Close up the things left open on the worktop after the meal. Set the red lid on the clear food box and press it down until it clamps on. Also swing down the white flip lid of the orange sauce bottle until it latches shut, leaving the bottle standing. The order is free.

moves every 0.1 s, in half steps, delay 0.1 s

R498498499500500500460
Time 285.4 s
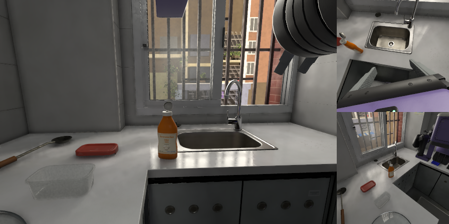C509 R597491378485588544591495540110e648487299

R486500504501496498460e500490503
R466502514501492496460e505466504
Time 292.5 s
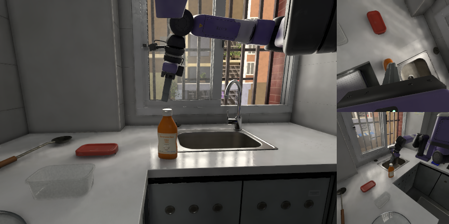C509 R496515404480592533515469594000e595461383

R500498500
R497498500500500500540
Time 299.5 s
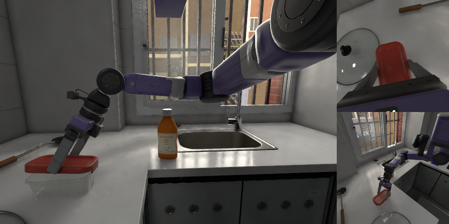C509 R424555354450585484489512599097e540502389

R494498498501502498500
R494500498501502496500
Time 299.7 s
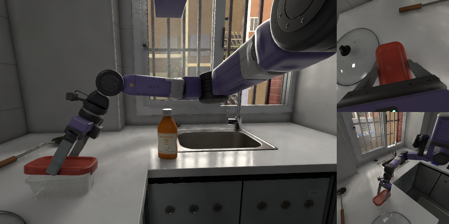C509 R424555354450585484489512599097e539502389

R496504499501500488500
R498508499501500483500
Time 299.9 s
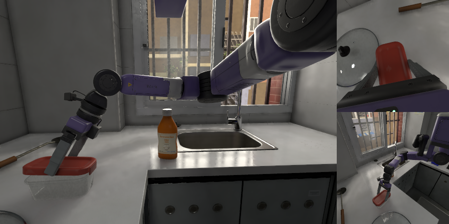C509 R423556353453587485490512599097e536501389

R499506494501500486500
R501504493
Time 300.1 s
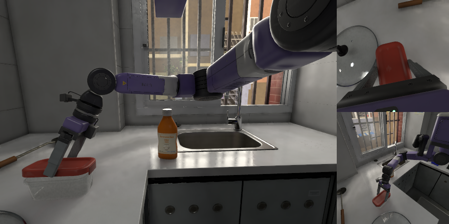C509 R423557353458590485491512599097e532499388

R505500491501500498500
R506500489503500500500
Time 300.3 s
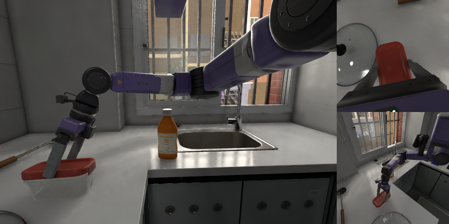C509 R423558353460590486491512599097e531499388

R505502491510500503500
R504506495518498506500
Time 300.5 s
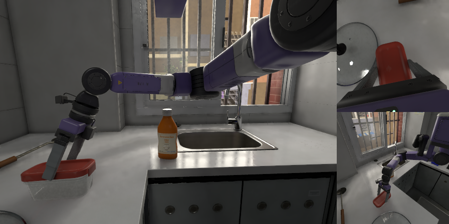C509 R423558352460591488491510599097e531498388

R502508497516498505500
R501508498509500502500
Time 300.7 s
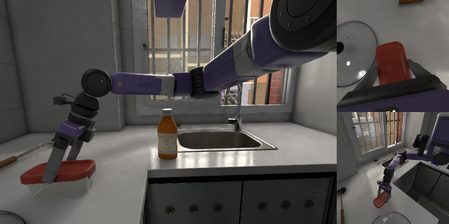C509 R423559351457590494490502599097e531498388

R501504498
R501500498
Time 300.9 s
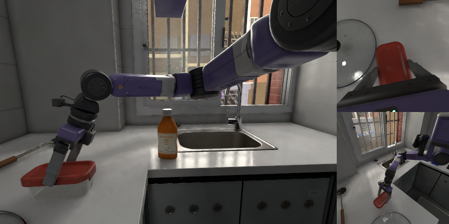C509 R423560351457590496490500600097e531499388

hold
hold
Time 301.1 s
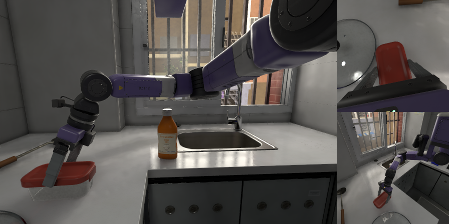C509 R423560351457590496490500600097e531499388

R503504500
R503512500
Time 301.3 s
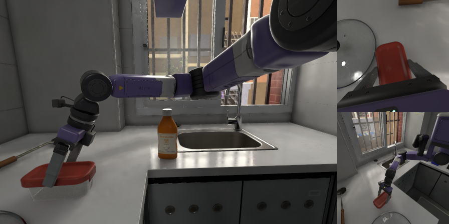C509 R423560351456590496490500600097e531499388

R503516500
R503522500
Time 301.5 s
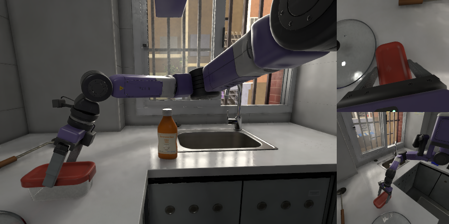C509 R423560351456590496490500600097e531499388

R503528500
R503534500501500498500
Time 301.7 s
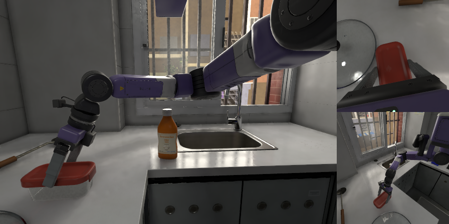C509 R423561351456590496490500600097e532499388

R503540500
R503542500
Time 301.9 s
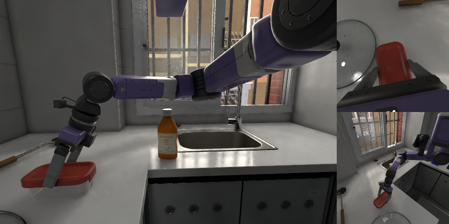C509 R423562351455589496491500600097e532500388

R501536498
hold
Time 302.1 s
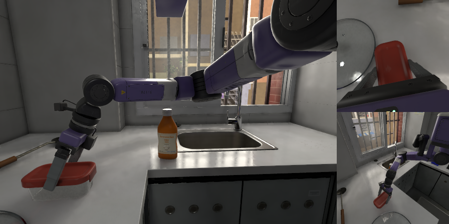C509 R423563351455589496491500600097e532501388

hold
R501518498
R501510498
R501504498
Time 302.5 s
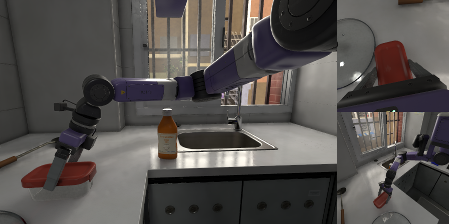C509 R423563351455589496491500600097e532501388

R501498498
R501496498
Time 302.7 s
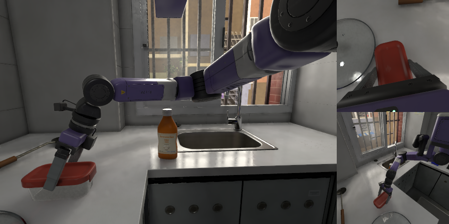C509 R423563351456590496491500600097e532501388

hold
hold
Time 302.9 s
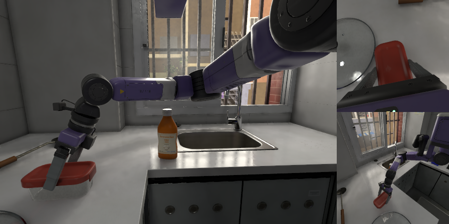C509 R423562351456590496491500600097e531500388

R501498498500500500513
hold
hold
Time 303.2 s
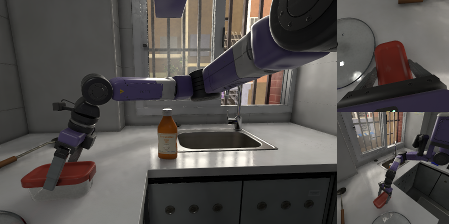C509 R423563351456590496491500600097e531500388

hold
R503494500
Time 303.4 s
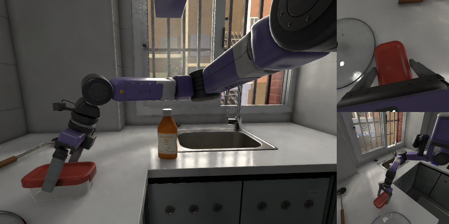C509 R423563351456590496491500600110e531500388

R503480500
R503464500
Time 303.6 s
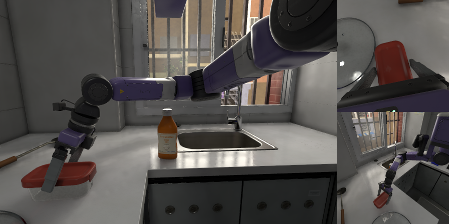C509 R423562351456590496491500600110e531499388

R508448499
R514436501
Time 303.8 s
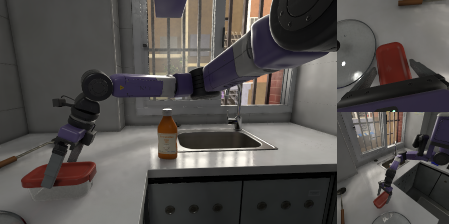C509 R424557351456590496490500600110e532496389

R522426502
R526424500
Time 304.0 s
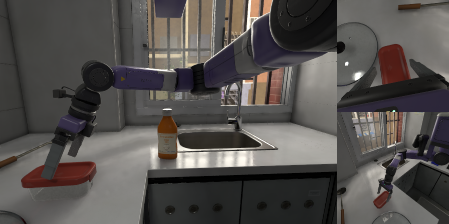C509 R426550351456590496491500600110e533492390

R524432501
R520446501e509474505
